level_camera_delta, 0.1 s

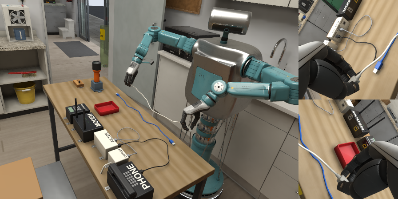R -65 547 1248, -9 99 5, -48 0 -87, 8, tips 16 36 124, 20 59 125, 3 59 125. L 241 547 817, 1 99 -10, 99 0 16, 8, tips 15 -36 124, 21 -59 125, 4 -58 125. Base. Camera 1520, 5 46 89, 99 -10 0

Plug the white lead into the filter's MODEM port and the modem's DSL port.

R500500500500500500492t502522491i500484494m501491496 L500500500500500500492t502477490i499515494m500510496
